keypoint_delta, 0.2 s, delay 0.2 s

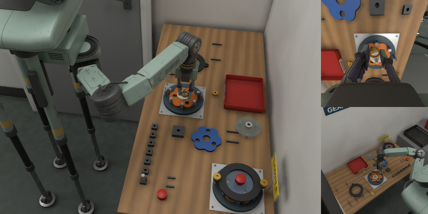R 99 1019 963, 0 100 0, -99 0 16, 28. Base. Camera 1140, 0 76 65, 100 0 0

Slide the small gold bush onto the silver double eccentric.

R501523559489501503511501499 B500500500
